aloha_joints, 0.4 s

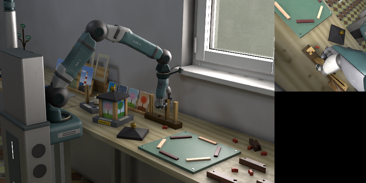R joints 18 28 91 62 155, 588 -171 110, 59 8 -80, -80 -10 -60, 12, tips 17 45 120, 23 71 97, 5 73 103. Torso joints 496. Base. Camera -761 -1630 710, 60 76 -26, 79 -62 1
[0.314, 0.482, 1.590, 1.074, 2.703, 0.13, 0.017, 0.045, 0.120, 0.023, 0.071, 0.097, 0.005, 0.073, 0.103, 0.496, 0.000, 0.000, 0.000]

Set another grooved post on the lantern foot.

[0.314, 0.469, 1.574, 1.101, 2.704, 0.00, 0.018, 0.054, 0.116, 0.023, 0.071, 0.097, 0.005, 0.073, 0.103, 0.496, 0.000, 0.000, 0.000]
